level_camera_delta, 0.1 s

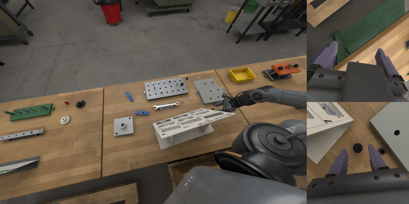R 479 711 306, -32 94 11, 32 0 95, 50. L -458 657 -261, -34 94 6, -81 -32 50, 94. Base. Head -41 63. Camera 777, 0 89 45, 100 0 0

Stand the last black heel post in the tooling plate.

R493520502500500500500 L500500500 B500500500 E501500
